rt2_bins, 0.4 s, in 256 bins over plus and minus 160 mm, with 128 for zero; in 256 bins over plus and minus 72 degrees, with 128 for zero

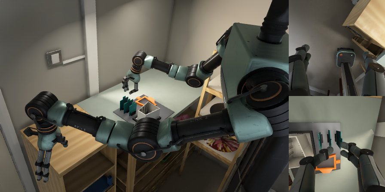R 560 -412 165, 23 -4 -97, 86 -45 22, 16, tips 0 -17 145, 12 16 146, -12 16 146. L 658 238 261, 0 0 -100, 0 -100 0, 126, tips 0 75 145, 12 -74 147, -12 -74 147. Base. Camera 301 674 904, 12 -81 -57, -98 -20 9

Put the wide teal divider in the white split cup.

0 121 127 106 130 141 124 222 128 128 128 128 128 128 128 128 128 128 128 128 128 128 128 0 128 128 128 128 128 128 128 128 128 128 128 128
